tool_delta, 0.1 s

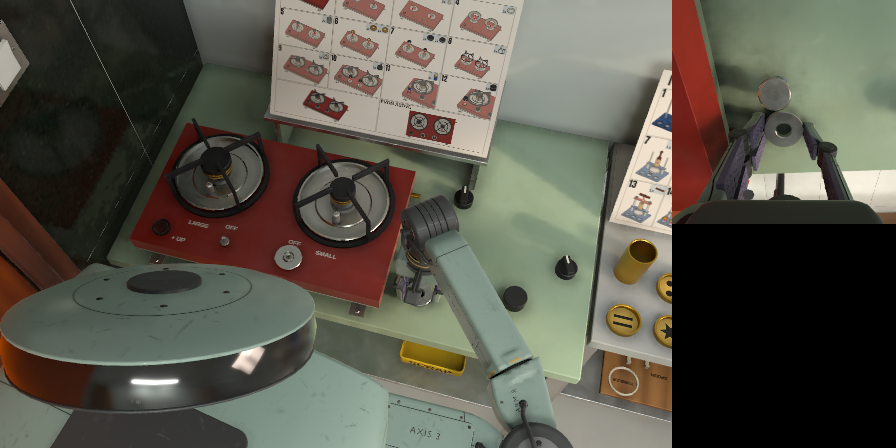R 96 1137 505, 0 100 0, 95 0 -33, 48. Base. Camera 1918, -4 87 49, 100 5 0

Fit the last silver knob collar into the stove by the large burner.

R500500477500500500490 B500500500
